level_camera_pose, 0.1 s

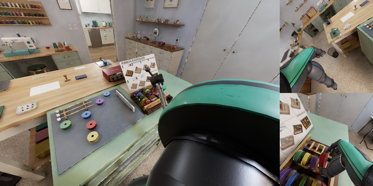R 137 441 583, -23 92 31, 80 0 60, 34, tips 15 12 125, 15 77 125, 6 45 63, -10 43 56, -22 42 51. L -564 108 -185, 0 100 0, 74 0 -67, 96, tips 15 12 123, 21 -106 124, 4 -106 125, -13 -107 122, -28 -104 102. Base. Head -48 37. Camera 562, 3 63 77, 100 -4 0
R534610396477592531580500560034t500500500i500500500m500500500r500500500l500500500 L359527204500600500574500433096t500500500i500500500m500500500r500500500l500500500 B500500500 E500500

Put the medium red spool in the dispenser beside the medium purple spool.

R534612396477592531580500560018t501513499i501488498r500499500l501500500
